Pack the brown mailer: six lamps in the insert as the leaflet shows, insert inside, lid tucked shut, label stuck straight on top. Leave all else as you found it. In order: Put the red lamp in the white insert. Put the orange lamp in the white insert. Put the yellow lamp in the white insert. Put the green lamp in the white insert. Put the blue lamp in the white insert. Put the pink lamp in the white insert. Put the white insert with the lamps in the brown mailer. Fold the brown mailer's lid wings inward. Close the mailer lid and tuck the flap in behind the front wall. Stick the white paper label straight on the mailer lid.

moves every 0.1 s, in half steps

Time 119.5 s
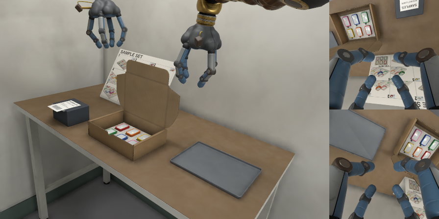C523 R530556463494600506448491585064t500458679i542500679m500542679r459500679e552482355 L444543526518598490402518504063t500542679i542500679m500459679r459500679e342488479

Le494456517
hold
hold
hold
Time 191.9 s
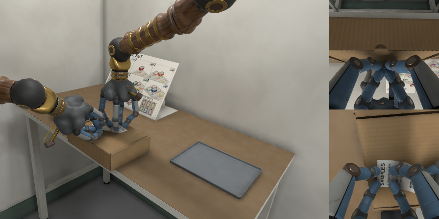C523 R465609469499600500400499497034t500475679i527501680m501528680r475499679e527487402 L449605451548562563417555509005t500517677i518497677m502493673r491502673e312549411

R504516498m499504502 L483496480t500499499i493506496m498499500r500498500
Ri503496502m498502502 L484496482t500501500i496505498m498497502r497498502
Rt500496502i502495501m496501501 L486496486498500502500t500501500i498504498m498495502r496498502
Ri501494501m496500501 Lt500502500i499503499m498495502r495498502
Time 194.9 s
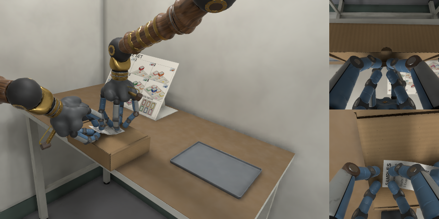C523 R465609469499600500400499497033t500474679i526501679m500526679r475501679e527487402 L449605447548563561417555508022t500521679i521500679m500479679r479500679e312549411

R504514498489500509500 L493500509505508495500
R503514496489500509500i500499500 L491500509505506495500
R501512496489500509500i500499499r497497501 L493498509505506493500
R500512496491498509500t500493504e490510503 L491498509507506495500
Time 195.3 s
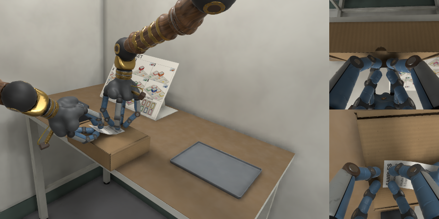C523 R465608470494600493400493498031t500475678i526501679m500526679r476499678e526488402 L447605449553558561419557515022t500521679i521500679m500479679r479500679e308547414

R499512494493500507500e492508503 L493500507505508495500
Ri500499500r496498502 L495500505505506495500
R497514494499500504500t500492504r496499502 L495500505504504498500
Rr496500502
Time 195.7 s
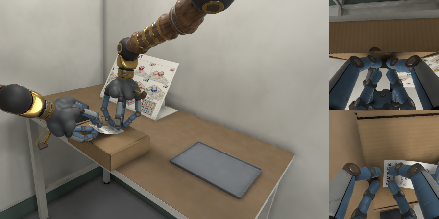C523 R466608470492599491400491498031t500476678i526500679m500526679r476498678e526488402 L446605451557554561422559521022t500521679i521500679m500479679r479500679e305545417

hold
Rt500491504r495501502
Rt500491505 L498500500
Rt500490505r495501503
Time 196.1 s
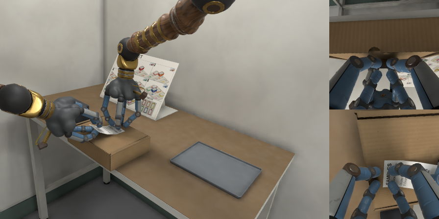C523 R466608470491599491400491498030t500476678i526500679m500526679r475498678e526488402 L446605451557554561422559521022t500521679i521500679m500479679r479500679e304545417

hold
Rr495502503 Lt500495500i496500500m500504500r505500500
Rt500489505
Lt500495500i495500500m500505500r505500500
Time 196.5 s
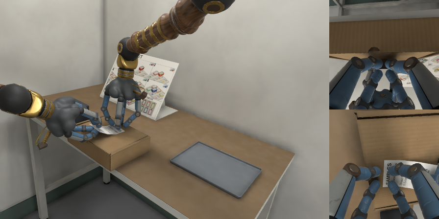C523 R466608470491599491400491498031t500476679i526500679m500526679r475498679e526488402 L446605451557554561422559521015t500517679i518500679m500482679r483500679e304545417

Rr494503502 Lt500495500i495500500m500505500r506500500
Lt500495500i495500500m500505500r506500500
Rr493504502 Lt500495500i495500500m500505500r506500500
Rt500489504 Lt500494500i495500500m500506500r507500499
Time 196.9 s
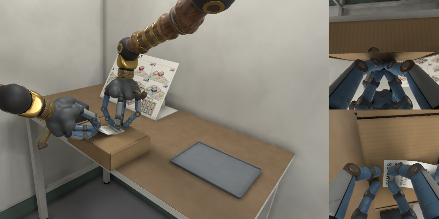C523 R466608470491599491400491498031t500476679i526500679m500526679r474500679e526488402 L446605451557554561422559521006t500512680i513500680m500487680r487500681e304545417

Lt500499499i494500499m500506499r502500498
Li493500499m500502499r501500498
Rr495502503 Lt500494497i493500497m500506497r508500496
Lt500489495i490499493m500510494r513500494
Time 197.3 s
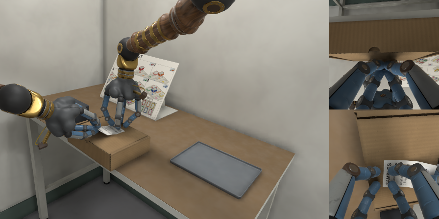C523 R466608470491599491400491498031t500475678i526500679m500526679r474500678e526488402 L446605450557555561422559521004t500511680i512500681m500488680r488500680e304545417

Lt500492497i493500495m500508496r510500496
L500498498500498498500
L503498496500496498500
L505500495500494500500
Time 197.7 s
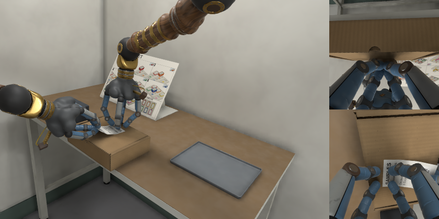C523 R465608470491599491400491498032t500475678i526500679m500526679r474500679e526488402 L446605451557554562422559520003t500510680i512500680m500488680r489499680e305545416

Rr495503503 L507500493500490500500i492500496r509501496
L507500491500488500500
L505500491500488500500e522512485
L505500491500490500500e522506497
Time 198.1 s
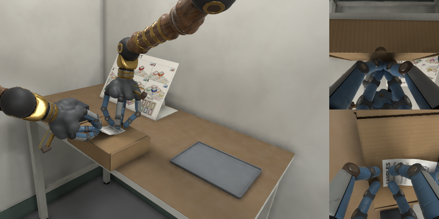C523 R465608470491599492400491498032t500475678i526500679m500526679r474500679e526488402 L448605449551554567420559513003t500511680i512500680m500488680r489499681e309548412

L505498493500492500500e521504503
Lr510500495e514502502
Lt500493496i491500495m500509495r511500494
Rr496503503 Lt500492496
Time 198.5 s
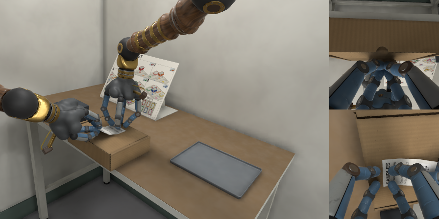C523 R465608470491599492400491498032t500475678i526500679m500526679r474500679e526488402 L448605449549554568420559510003t500511680i512500680m500489680r489500681e312548413

hold
hold
L503500494500500500500
L505500493500498500500
Rr495504503 L507500493500496500500
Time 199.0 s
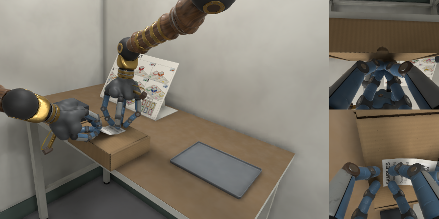C523 R465608470491599492400491498032t500474678i526500679m500526679r474499679e526488402 L448605449548554569420559509002t500511680i512500680m500489680r489500681e312549412

Rt500491505 L507498491500494500500
R499516492496498502500 L505498493
Rt500491504 L503500496500496498500t500494497i493500496m500507496r509501495
R497516492r495503502
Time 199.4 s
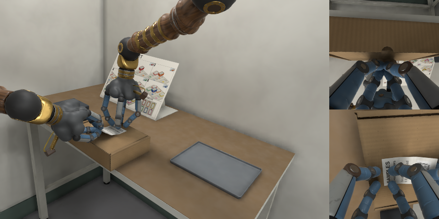C523 R466608470491599492400491497031t500476679i526500679m500526679r474500679e526488402 L449605448546554570420559507002t500510680i512500680m500488680r489499680e315550409

hold
hold
Rt500490504
Lt500493495i490501494m500511494r512501493
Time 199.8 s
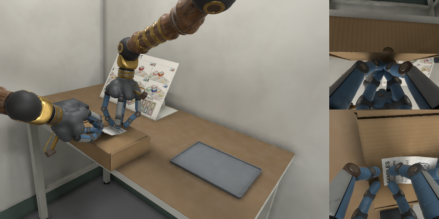C523 R466608470491599491400491497031t500475678i526500679m500526679r474500679e526488402 L449605448546554571420560506002t500510680i512499680m500488680r489499680e315550409

R497510492 L498500500500500502500t500487492i482501489m500519489r520501488
R497504492 L498500500498502502500t500480487i472500481m500528481r529501480
R497496492 L498498500t501477485i469500478m500532477r533501476
R497490492498500500500 L500498500496502502500t501479486i471501480m500530479r531501478
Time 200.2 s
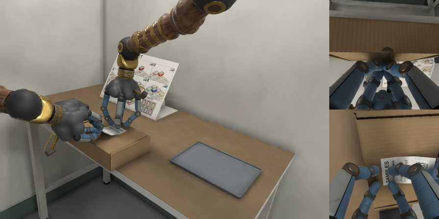C523 R465608469491599491401490497035t500471680i526500679m500526679r471503681e526488402 L449605448546555570419559506000t500509679i511499679m501489679r490499680e315550410

R495490489502496498500r501499500 L500498500
R490494483507494495500t500501499r504497498 L500498500496502502500
R487498479509492491500t500507497
R485502478509490491500t500507497 L500498498498502502500
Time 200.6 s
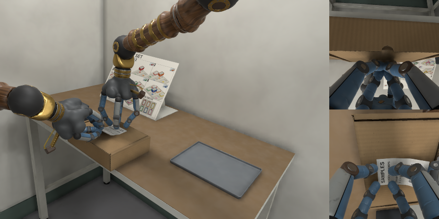C523 R464607467494600494400493494039t500467682i526500679m500526679r472501680e528486401 L450605448546558568418558506000t500509679i511500679m501489679r490499680e315550410

R486504482509492493500t500505498e499494504
R490508485507496495500e499498504 L498500498
R493510491
R495514495502500498500t500501500
